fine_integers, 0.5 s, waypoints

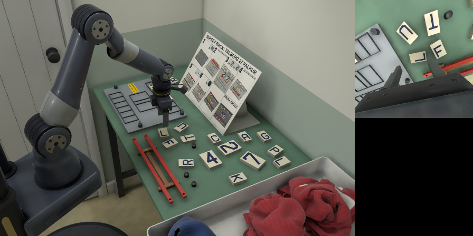R 499 -84 77, 1 1 -100, -54 -84 -1, 69. Base. Camera -312 -826 925, 61 50 -61, 63 -77 0
49855,-8399,7717,-30057,8842,-43,6892,0,0,0

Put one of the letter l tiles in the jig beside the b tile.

48884,-9506,6180,-29686,10110,38,6892,1,0,-1
